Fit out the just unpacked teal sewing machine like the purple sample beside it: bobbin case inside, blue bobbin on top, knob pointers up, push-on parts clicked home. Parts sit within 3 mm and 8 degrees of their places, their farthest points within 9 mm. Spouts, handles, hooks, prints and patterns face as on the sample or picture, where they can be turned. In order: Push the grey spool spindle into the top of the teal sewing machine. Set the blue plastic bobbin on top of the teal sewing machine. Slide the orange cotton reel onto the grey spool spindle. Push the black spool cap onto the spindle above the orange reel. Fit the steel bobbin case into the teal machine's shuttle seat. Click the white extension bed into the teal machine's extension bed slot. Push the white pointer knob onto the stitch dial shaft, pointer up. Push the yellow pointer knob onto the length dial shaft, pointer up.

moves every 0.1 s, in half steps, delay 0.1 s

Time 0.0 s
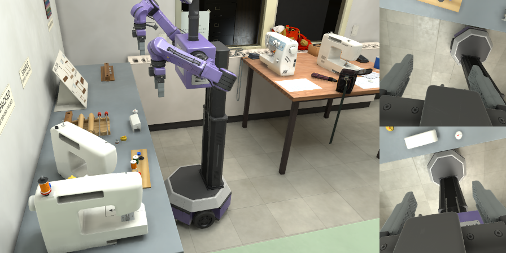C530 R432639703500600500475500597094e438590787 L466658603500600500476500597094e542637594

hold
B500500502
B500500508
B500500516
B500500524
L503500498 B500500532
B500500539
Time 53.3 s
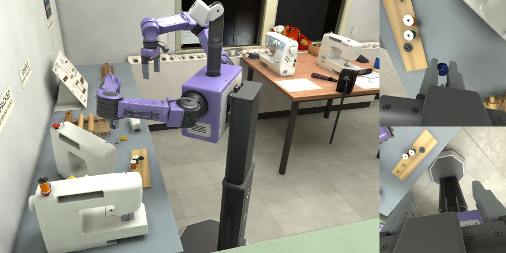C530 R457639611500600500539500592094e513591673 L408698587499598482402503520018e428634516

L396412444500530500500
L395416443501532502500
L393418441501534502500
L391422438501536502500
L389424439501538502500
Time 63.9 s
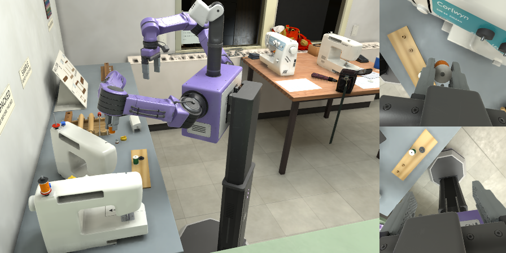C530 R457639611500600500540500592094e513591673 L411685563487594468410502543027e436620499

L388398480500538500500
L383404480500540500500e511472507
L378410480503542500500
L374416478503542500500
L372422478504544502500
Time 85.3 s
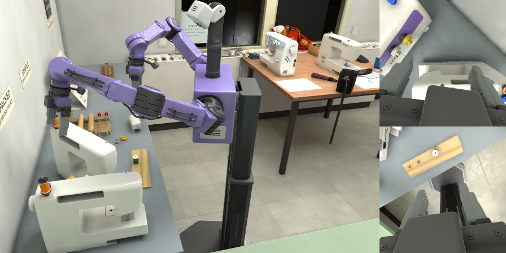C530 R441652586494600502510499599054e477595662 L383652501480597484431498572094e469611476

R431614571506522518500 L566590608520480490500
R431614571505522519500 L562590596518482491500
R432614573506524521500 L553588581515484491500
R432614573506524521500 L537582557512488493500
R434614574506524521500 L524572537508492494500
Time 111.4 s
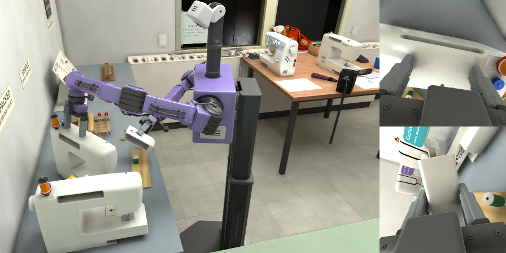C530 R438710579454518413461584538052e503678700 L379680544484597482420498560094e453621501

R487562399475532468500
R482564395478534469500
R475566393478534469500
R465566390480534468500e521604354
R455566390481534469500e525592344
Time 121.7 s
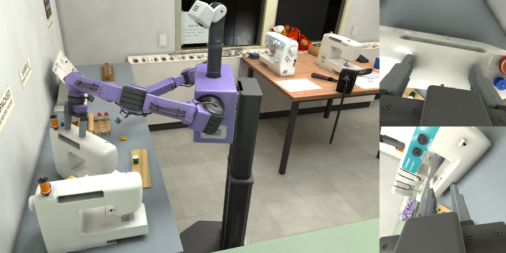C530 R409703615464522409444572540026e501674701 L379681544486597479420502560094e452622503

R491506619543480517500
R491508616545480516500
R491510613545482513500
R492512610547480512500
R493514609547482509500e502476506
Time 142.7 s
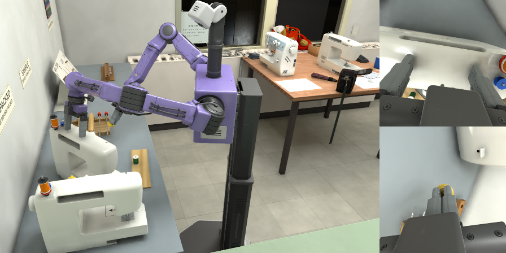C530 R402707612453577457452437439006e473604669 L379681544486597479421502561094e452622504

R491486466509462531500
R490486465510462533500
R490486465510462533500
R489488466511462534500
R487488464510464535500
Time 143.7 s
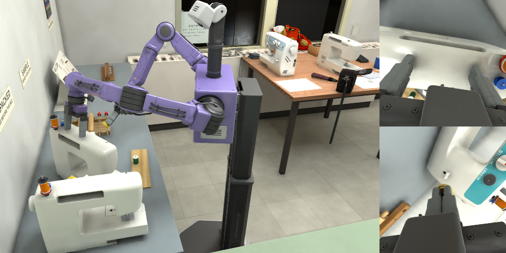C530 R400700598446560441520441422006e470598652 L379681544486597479421502561094e452622504

R485490461511470540500
R482490461509470541500
R481490459509472541500
R480488458509472544500e484514472
R480490458509474544500e482516471
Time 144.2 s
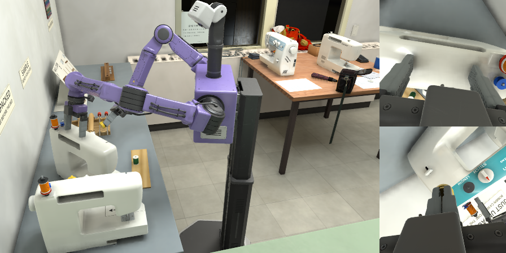C530 R398697590444548433551456426006e468599647 L379681544486597479421502561094e452622504

R478490456509474544500e482520471
R476492456509476544500
R473494455507478545500
R473494455507480545500
R471496456506482544500
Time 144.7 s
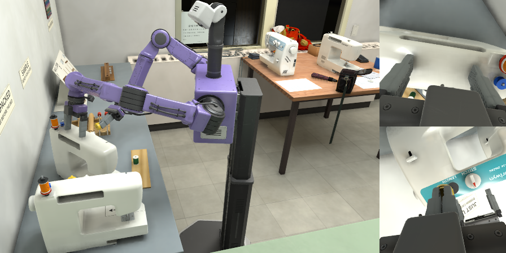C530 R394695582443535426573480435006e464603641 L379681544486597479421502561094e452622504

R470496458505486536500
R468498459505490529500
R471500462e488520474
R473502468e492514476
R480504478500498503500e495508481
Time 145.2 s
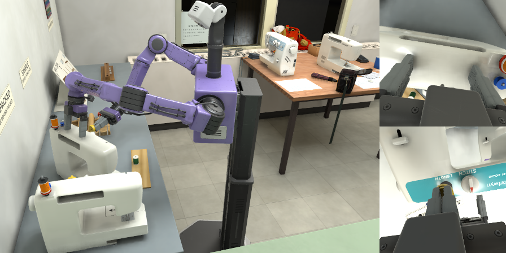C530 R389693574443525422580499441006e461609637 L379681544486597479421502561094e452622504

Re498504491
hold
hold
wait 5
R492504496502500499500
R489504493
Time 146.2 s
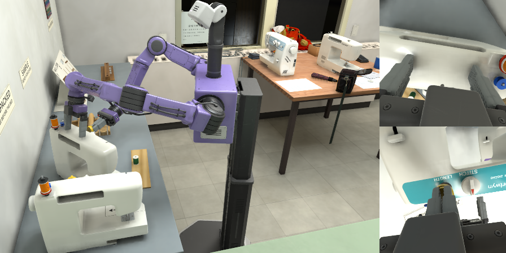C530 R388693572443524422581500441006e460610635 L379681544486597479421502561094e452622504

R486504488
R486504485
R486504485
R486504485
R486504485
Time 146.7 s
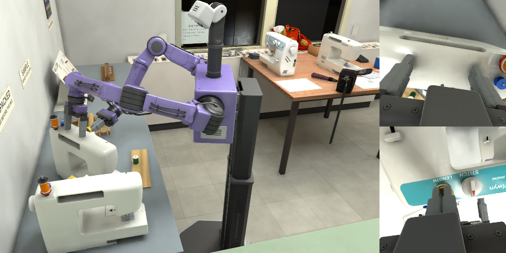C530 R387693570443525422581500441006e460611634 L379681544486597479421502561094e452622504

R485504487
R485504487
R485504487
R483504485
R485504487
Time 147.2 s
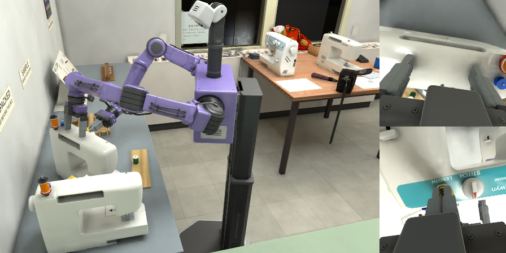C530 R385693568443525422581500441006e459612633 L379681544486597479421502561094e452622504

R482504483
R478504479 L498548497
R476504476
R475504471
R479506476
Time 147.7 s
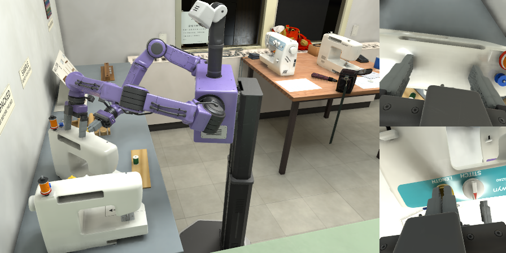C530 R384693566443525422581500441006e459612632 L379681543486597479421502561094e452622503

hold
hold
hold
R489506493502498499500 L496528505
R491506502502496499500 L495510506
R492506503502492499500 L496500505
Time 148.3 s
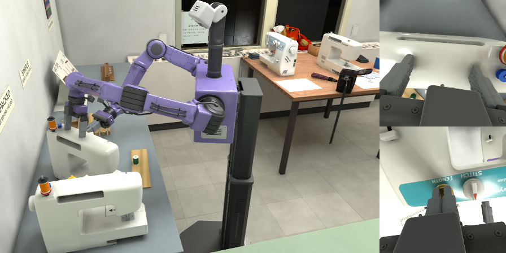C530 R383693566443525422581500441006e459613631 L379681543486597478421502561094e452622503

R493506508500490500500 L497492502508494504500
R496504511502490499500 L498490497504490502500
R498504514502490499500 L497492490500486500500
R502504519 L498498484496484498500
R504504522e501496504 L499504483495484496500
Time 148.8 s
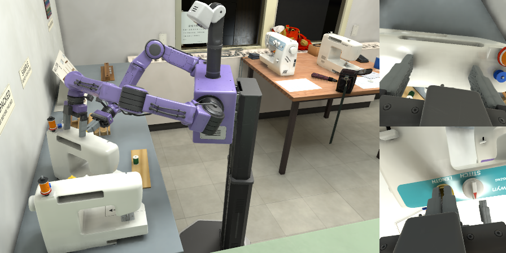C530 R383693566450525417585500448006e458614633 L379680542486597480418500558094e453621502

R504504522 L500504487495488496500
R503504518 L501504492496492498500
R503502508 L501502494
hold
hold
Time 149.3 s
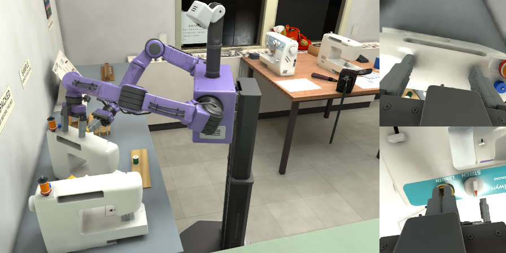C530 R384694570450526417586500449006e458613634 L379680540490597476414503551094e452621503

R502502499 L500502497
hold
hold
hold
L502500499
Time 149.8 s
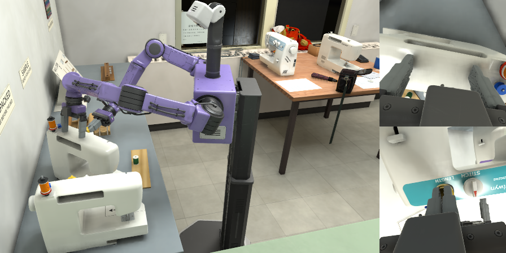C530 R384694570450526417586500449006e458613634 L379680539490597476414503551094e452621503

R503498500
R507496502
L500500503
R505498504
hold
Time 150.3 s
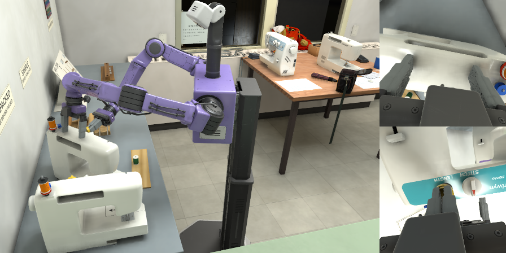C530 R385693570450526417586500449006e459612635 L379680539490597476414503551094e452621503

hold
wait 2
L500508500
L500516500
L500526500
L500532500
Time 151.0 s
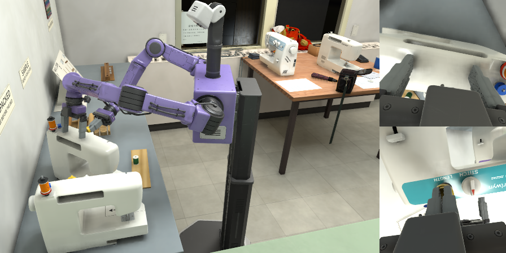C530 R385693570450526417586500449006e459612635 L379681539489597476414503551094e452621503

L499540498
L497546500
L497548500
L497550500
hold
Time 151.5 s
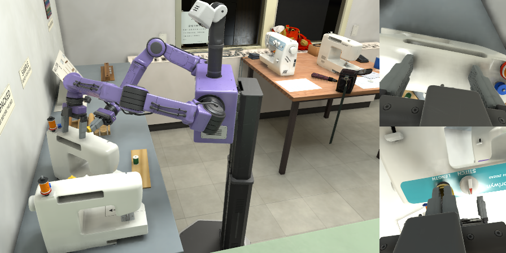C530 R386693570450525417586500449006e459612635 L379681539488596476414502551094e452622503

hold
hold
L496550498498500494500
L496548498497500490500
L494548499495500486500
L494548499493500485500
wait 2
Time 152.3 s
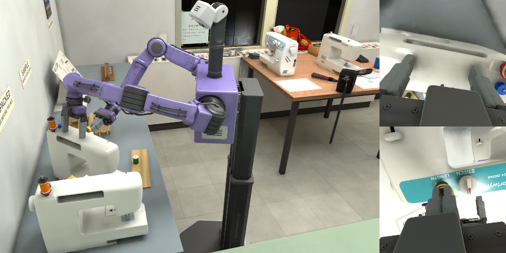C530 R386693570450525417586501449006e459612635 L379681539488596476414502551094e452622504

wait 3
R487510500
R489510496 L497550500
R487512493
R484512492498498497500 L496552498
R478512492
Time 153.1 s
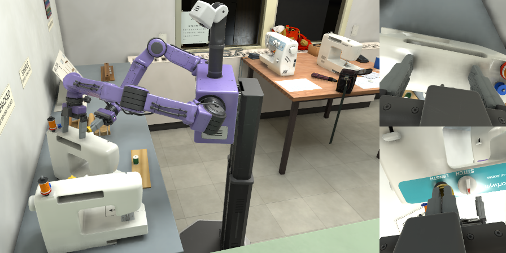C530 R387693569450525417586501449006e459613635 L379681539488596476414502551093e452622504

R478510492
R479508489
R477508487
R479510486
R480510488
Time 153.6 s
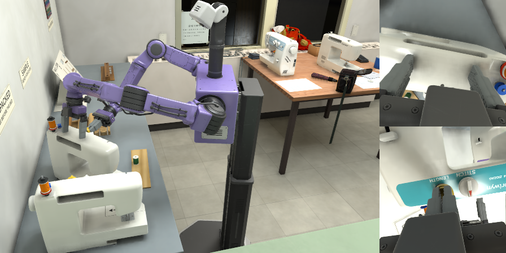C530 R385693567451525416586500449006e458614634 L379681539488596476414502551093e452622504

R479508486
R477508483
R474508477502500499500 L496552498
R472508474
R470508470 L496554498
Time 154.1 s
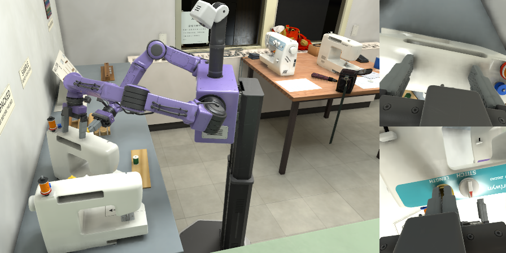C530 R385693567451525417586500449006e458615633 L379681539488596476414502550094e452622504

R484512495 L496556498 B500500500
R485510497 L497556500
hold
hold
hold
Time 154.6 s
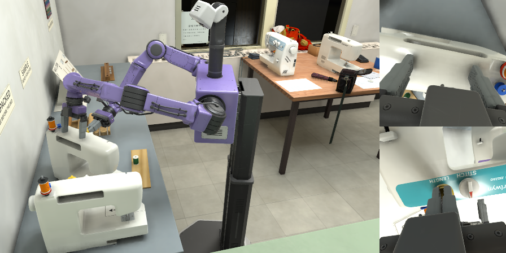C530 R384693567451525417586500449006e458615634 L379681539488596476413502550094e452622504

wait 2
R488508497
R487508500
R485508504
R484508505
R481508505500500497500
hold
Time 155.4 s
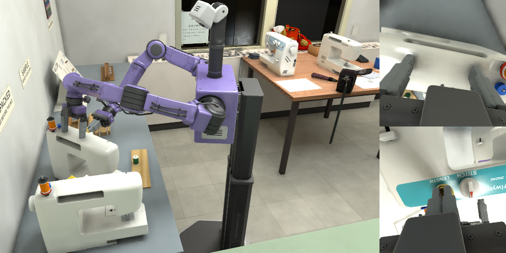C530 R384693567451525417586500449006e458615634 L379681539488596476413502550094e452622504

R482508499 L497554500
R482508493
R481508489
R480508488
R482508486
